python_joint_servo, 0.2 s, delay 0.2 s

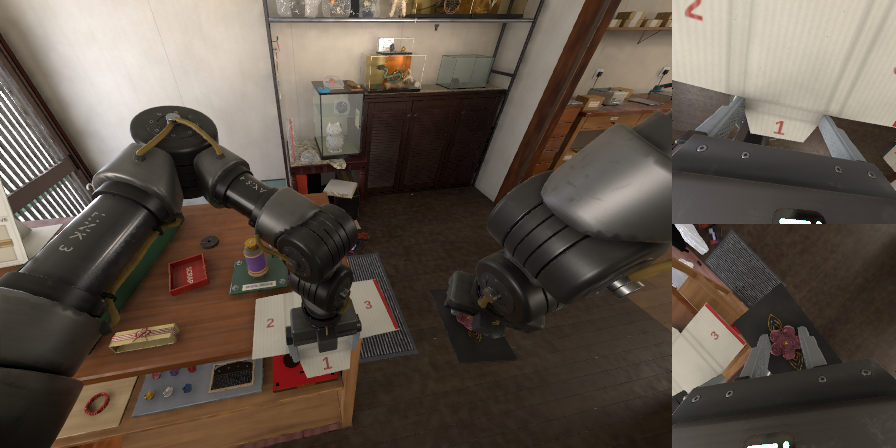R joints 148 -3 -145 142 -33 -9 42, 425 -175 159, 41 -11 -91, -23 -97 1, 40. L joints 103 9 -107 127 -70 2 48, 376 79 44, 0 0 -100, 37 -93 -1, 105. Torso joints 645. Base. Camera 136 15 554, 78 13 -62, 17 -99 0
right.servo_j([2.581, -0.046, -2.533, 2.483, -0.581, -0.161, 0.739])
right.gripper.move(0.040)
left.servo_j([1.804, 0.154, -1.874, 2.210, -1.224, 0.035, 0.839])
left.gripper.move(0.105)
torso.move(0.645)
base.move(0.000, 0.000, 0.000)

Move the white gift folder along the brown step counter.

right.servo_j([2.578, -0.048, -2.528, 2.477, -0.582, -0.159, 0.730])
right.gripper.move(0.036)
left.servo_j([1.798, 0.112, -1.871, 2.076, -1.222, 0.068, 0.689])
left.gripper.move(0.102)
base.move(-0.019, -0.001, 0.068)
